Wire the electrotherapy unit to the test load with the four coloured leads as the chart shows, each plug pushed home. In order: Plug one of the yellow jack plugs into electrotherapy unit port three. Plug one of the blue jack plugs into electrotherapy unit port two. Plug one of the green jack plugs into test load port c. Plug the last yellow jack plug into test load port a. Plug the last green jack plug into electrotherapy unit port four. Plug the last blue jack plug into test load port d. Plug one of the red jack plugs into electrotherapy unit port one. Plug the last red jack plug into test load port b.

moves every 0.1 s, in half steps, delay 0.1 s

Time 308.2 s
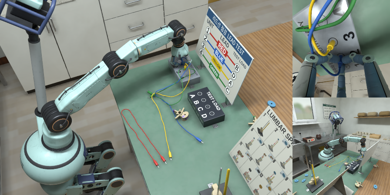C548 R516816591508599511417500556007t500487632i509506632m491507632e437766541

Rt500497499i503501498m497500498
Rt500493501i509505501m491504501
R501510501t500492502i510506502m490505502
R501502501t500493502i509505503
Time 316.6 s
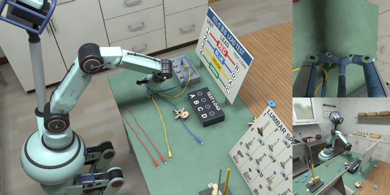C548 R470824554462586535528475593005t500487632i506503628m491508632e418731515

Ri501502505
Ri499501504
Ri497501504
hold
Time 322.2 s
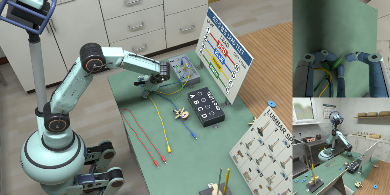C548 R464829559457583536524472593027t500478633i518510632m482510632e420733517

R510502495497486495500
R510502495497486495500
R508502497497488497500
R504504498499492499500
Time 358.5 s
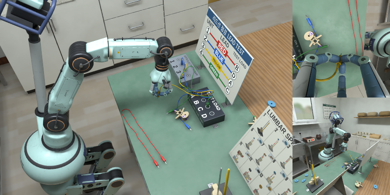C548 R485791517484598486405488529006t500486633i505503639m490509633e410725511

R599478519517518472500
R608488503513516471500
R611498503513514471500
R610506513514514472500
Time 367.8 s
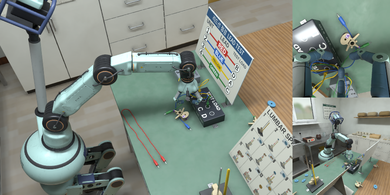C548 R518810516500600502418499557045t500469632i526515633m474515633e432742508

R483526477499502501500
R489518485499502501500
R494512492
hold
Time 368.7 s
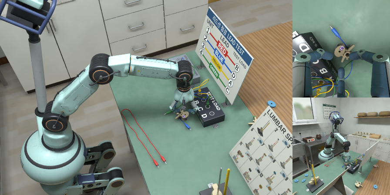C548 R514816509499600500419499558045t500469632i526515633m474515633e429739507

R503532500499500499500
R501540499
R501538499
R501532499501500499500
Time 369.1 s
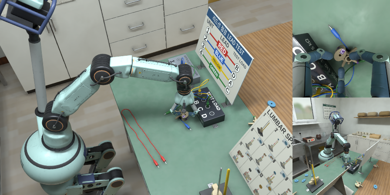C548 R514823509499600499419500558045t500469632i526515633m474515633e430740507

R500526500
R499520499
R500516500
hold
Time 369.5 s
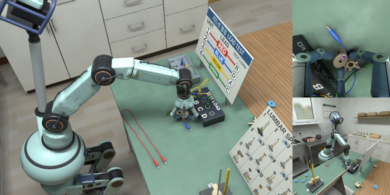C548 R514828509500600500419500558045t500469632i526515633m474515633e431742507

R500502500
hold
hold
Rt500510500i490494500m510494500
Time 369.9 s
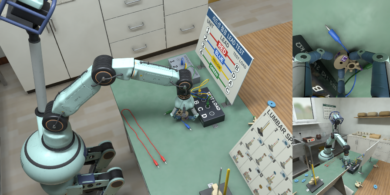C548 R514829509500600500419500558045t500469632i526515633m474515633e431742507

hold
Rt500512500i489494500m511494500
Rt500499499i497499498m503499498
Rt500501497i493497494m507497494
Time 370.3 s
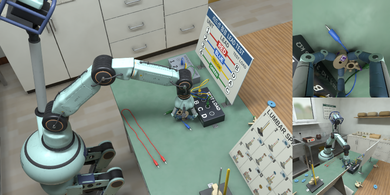C548 R514828509500600500419500558032t500477634i521512635m478512635e431742507

Rt500505495i489494491m511494491
Rt500507496i488494492m512494492
Rt500506497
hold
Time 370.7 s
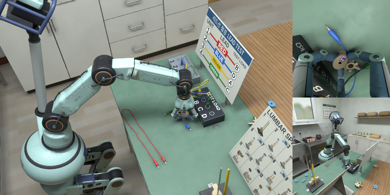C548 R514829509500600500419500558033t500476632i521511633m478511633e431742507

hold
R500498500
R500494500
R500488500
R500482500
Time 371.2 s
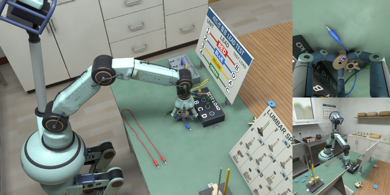C548 R514828509500600500419500558033t500476632i521511633m478511633e431742507

R500476500
R500472500
R500474500
R500482500
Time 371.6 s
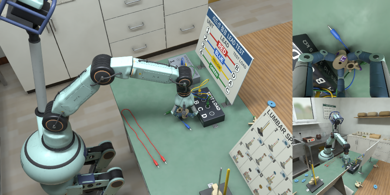C548 R514823509500600500419500558033t500476632i521511633m478511633e430740507

R501490501
hold
R500500500
hold
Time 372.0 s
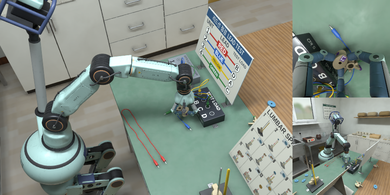C548 R515821509500600500419500558033t500476632i521511633m478511633e430740507

hold
R506496476
R513492450
R520490427
R522490415
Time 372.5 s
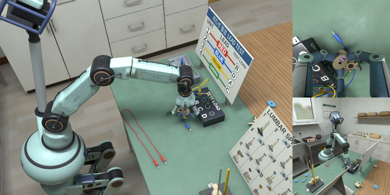C548 R516820504500600500419500558033t500476632i521511633m478511633e431741505

R523494408
R525498409
R525504409
R524512414
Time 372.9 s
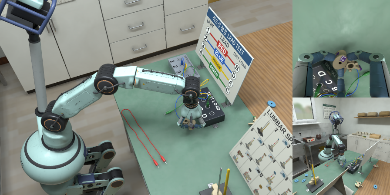C548 R521818485500600500418499558033t500476632i521511633m478511633e436747496

R520520427
R515526441
R511530458499500499500
R506532478
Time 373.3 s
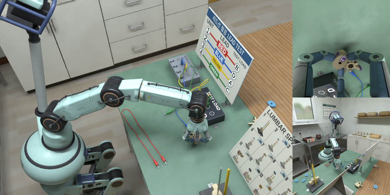C548 R526822469500600500418499558033t500476632i521511633m478511633e442757487

R504530490
R501520496
R500510500
hold
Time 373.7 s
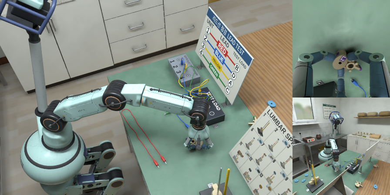C548 R527828465500600500418500558033t500476632i521511633m478511633e443759486

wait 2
Rt500503499i494498497m507498497
Rt500499500i499500500m501500500
Rt500498500i502501500m498501500
Rt500495500i504502500m496502500
Rt500494501i505503500m495503500
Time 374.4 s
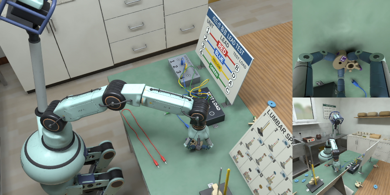C548 R527829466500600500418500558035t500474632i523512633m477512633e443759486

Rt500496501i505504500m495503500
Ri502503500m498502500
Ri500501500
hold
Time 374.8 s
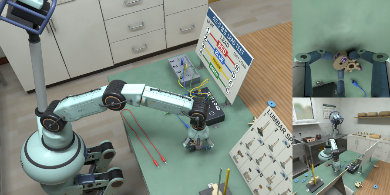C548 R527829466500600500418500558046t500470633i527515633m473515633e443759486

hold
R500496500
R500492500
R500474500
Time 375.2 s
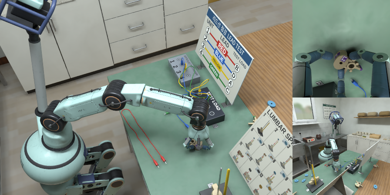C548 R527828466500600500418500558045t500470633i526515633m473515633e443759486

R500450500
R492440517499500504500
R478444545496502513500
R467462573495506520500
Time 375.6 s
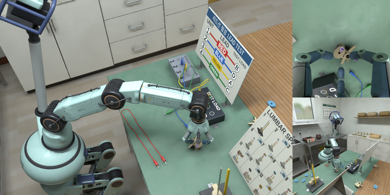C548 R526818468498600499419499558045t500470633i526515633m473515633e442758487

R460480593496508523500
R454492599494508524500
R452494602493506523500
R452494602493506523500
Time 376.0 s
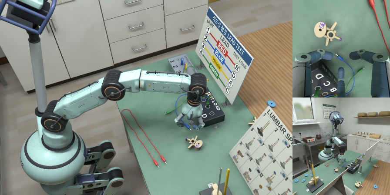C548 R514813490480598494423488563045t500470633i526515633m473515633e440753499

R453496597494506522500
R458500589494506519500
R463502577494506516500
R469504564495506514500
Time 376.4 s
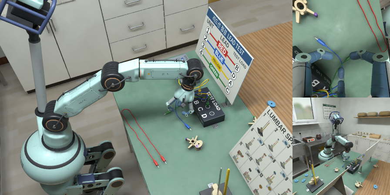C548 R505813508468594490428482567045t500470633i526515633m473515633e439752507

R477508552495504512500
R485510540498502509500
R490508529497502506500
R497506516
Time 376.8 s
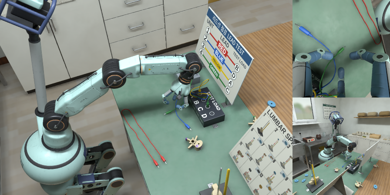C548 R500814518460591488431479569045t500470633i526515633m473515633e439753512

R497504506
hold
hold
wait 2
R491520498497498506500t500510500i495497500m505497500
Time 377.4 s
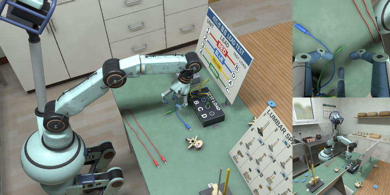C548 R500815519460591488431479570045t500470633i526515633m473515633e439754513

R480540495498494511500
R477550496496492513500t500505500
R480548495496492510500t500503500i495497500m505497500
R487542496496494507500t500498500i498499500m503499500
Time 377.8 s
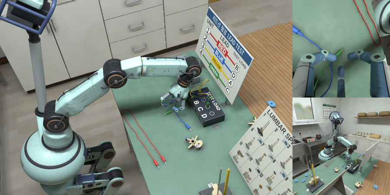C548 R496822518454588485430476568033t500478633i522513633m477513633e440755514

R491536498499496504500t500500499i497498498m504498498
R496528499t500501500i498499500m503499500
R499520499t500502499i496497498m504497498
R499510499t500505497i492496496m507496496
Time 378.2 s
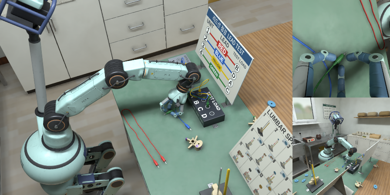C548 R494830518452586482429474566028t500478632i519511632m481511632e441757515

Rt500501500i498499500m501499500
Ri502501502m498501502
Rt500498503
hold
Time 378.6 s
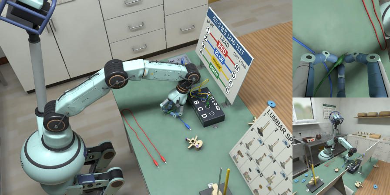C548 R494830517452586482429475566020t500481631i515509631m485509631e441756515

R500504500t500498502i501501500
Rt500504501i495498500m503498501
R499506499t500505501
R494508497
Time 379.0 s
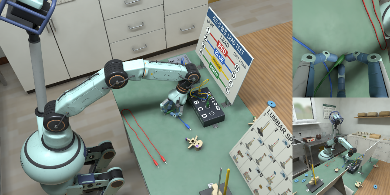C548 R494830517452586482429474566017t500484632i515509633m486509632e441756515

R493508496t500504500i500499499m504497500
R494510497t500499500i501499500m501499500
R496510499t500502498i496497497m504497497
R496508499i494496497
